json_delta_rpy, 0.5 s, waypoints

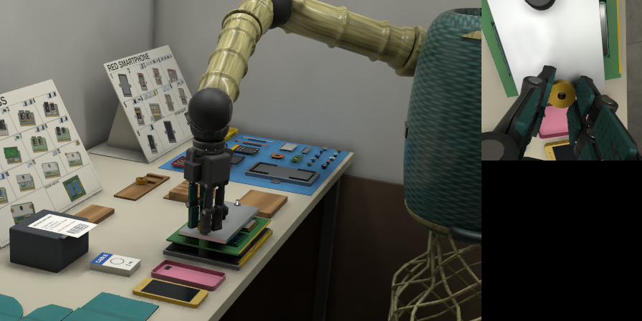R 608 362 890, -1 0 -100, -77 64 1, 25. Base. Camera 372 1862 1494, 11 -95 -30, -99 -13 7

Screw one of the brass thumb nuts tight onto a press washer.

{"arm": {"position": {"x": -0.6, "y": 0.5, "z": -1.3}, "rotation": {"roll": -0.5, "pitch": 0.1, "yaw": -61.6}, "grip": 0.16}, "base": {"forward": 0.1, "left": 0.0, "turn_left": 0.0}}
